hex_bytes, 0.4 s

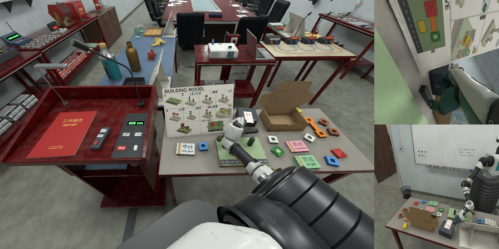R 344 682 568, 70 70 13, -11 -8 99, 19, tips 15 23 124, 15 71 126, 6 44 74, -10 40 66, -21 39 60. Base. Head -31 48. Camera 729, 0 75 67, 100 0 0

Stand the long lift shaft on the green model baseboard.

8128108368067FA7DDCC4800800800800800800800800800800800800800800800800800800800800
